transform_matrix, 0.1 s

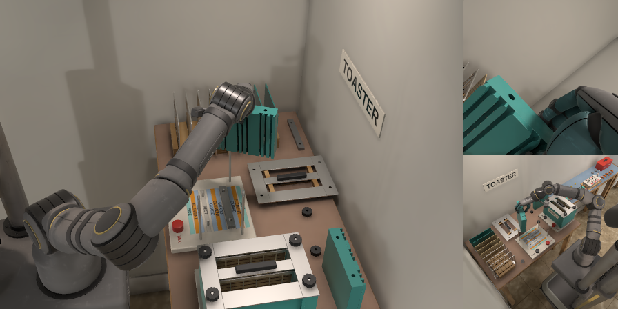R 474 190 282, 15 31 -94, 39 85 34, 26, tips 13 18 104, 17 56 105, 3 57 105. Base. Camera 275 -780 1009, 13 75 -65, 99 -17 0
matrix: -0.909 0.390 0.147 0.474 0.416 0.854 0.311 0.190 -0.004 0.343 -0.939 0.282; gripper: 0.026; thumb: 0.013 0.018 0.104; index: 0.017 0.056 0.105; middle: 0.003 0.057 0.105
base: 0.000 0.000 0.000

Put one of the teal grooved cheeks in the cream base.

matrix: -0.995 0.092 0.034 0.419 0.098 0.935 0.341 0.228 0.000 0.343 -0.939 0.309; gripper: 0.011; thumb: 0.015 0.041 0.098; index: 0.017 0.044 0.101; middle: 0.003 0.050 0.102
